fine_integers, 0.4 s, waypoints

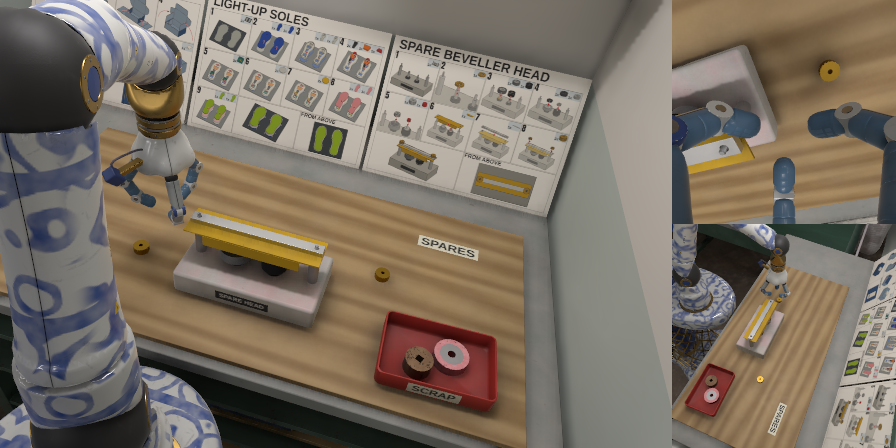R 427 113 133, 0 -1 -100, 73 68 -1, 40, tips 0 -28 133, 24 14 133, -24 14 133. Base. Camera -146 -237 721, 73 10 -67, 25 -96 13
42728,11273,13325,12565,28790,-88,4001,0,-2798,13273,2433,1406,13279,-2418,1399,13288,0,0,0

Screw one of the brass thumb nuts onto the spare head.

42506,17018,7173,5834,30869,78,4031,0,-2837,13301,2461,1415,13291,-2443,1418,13301,-3,5,2
